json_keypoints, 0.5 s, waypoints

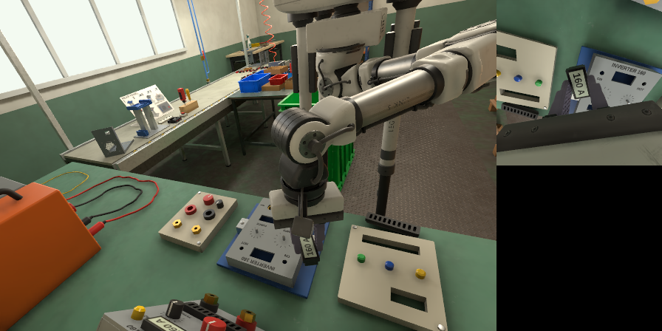R 742 52 104, 0 0 -100, 51 -86 0, 29. Camera 1027 161 468, -70 -51 -50, -49 85 -17
{"arm": {"points": [742.2, 52.3, 223.5, 729.2, 73.4, 103.6, 754.1, 31.5, 103.4]}}

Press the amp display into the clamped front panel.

{"arm": {"points": [748.4, -4.7, 222.3, 738.0, -2.7, 102.4, 757.6, -7.0, 102.3]}}
